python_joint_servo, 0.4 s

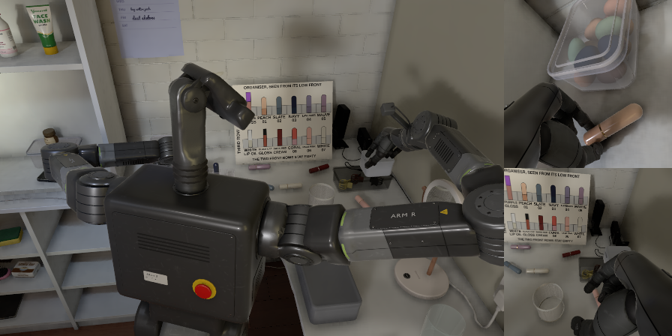R joints 33 116 -18 116 134 -44 17, 417 -347 283, 0 50 -87, 100 0 0, 20, tips 15 22 124, 15 71 125, 6 44 74, -10 40 66, -21 39 60. L joints 77 57 -84 113 40 -98 112, 492 326 16, 0 0 -100, -55 -83 0, 7, tips 15 -30 125, 15 -60 126, 7 -44 70, -10 -40 62, -21 -39 56. Torso joints 188. Base. Camera -492 -270 862, 79 21 -58, 26 -97 -1
right.servo_j([0.570, 2.029, -0.312, 2.017, 2.339, -0.762, 0.294])
right.gripper.move(0.020)
right.move_thumb(0.015, 0.022, 0.124)
right.move_index(0.015, 0.071, 0.125)
right.move_middle(0.006, 0.044, 0.074)
right.move_ring(-0.010, 0.040, 0.066)
right.move_little(-0.021, 0.039, 0.060)
left.servo_j([1.352, 0.988, -1.464, 1.967, 0.703, -1.716, 1.958])
left.gripper.move(0.007)
left.move_thumb(0.015, -0.030, 0.125)
left.move_index(0.015, -0.060, 0.126)
left.move_middle(0.007, -0.044, 0.070)
left.move_ring(-0.010, -0.040, 0.062)
left.move_little(-0.021, -0.039, 0.056)
torso.move(0.188)
base.move(0.000, 0.000, 0.000)

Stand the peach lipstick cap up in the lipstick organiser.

right.servo_j([0.570, 2.029, -0.313, 2.017, 2.339, -0.761, 0.294])
right.move_thumb(0.015, 0.022, 0.125)
left.servo_j([1.348, 0.991, -1.462, 2.011, 0.702, -1.742, 1.977])
left.gripper.move(0.000)
left.move_thumb(0.016, -0.038, 0.123)
left.move_index(0.016, -0.052, 0.124)
left.move_middle(0.007, -0.044, 0.067)
left.move_ring(-0.010, -0.041, 0.059)
left.move_little(-0.021, -0.040, 0.055)
